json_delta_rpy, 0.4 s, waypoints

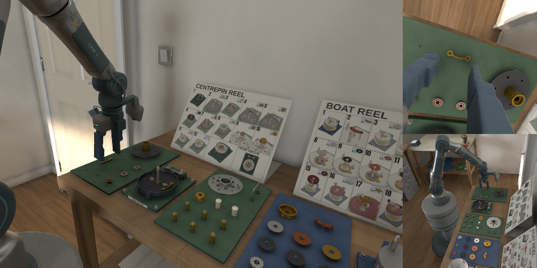R 429 -249 53, 16 0 -99, 58 -81 10, 53. Base. Camera -368 -244 431, 86 -35 -37, -35 -93 7

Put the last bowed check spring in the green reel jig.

{"arm": {"position": {"x": 26.1, "y": 18.4, "z": -8.2}, "rotation": {"roll": 0.1, "pitch": 0.0, "yaw": 0.0}}, "base": {"forward": 0.0, "left": 0.1, "turn_left": 0.0}}
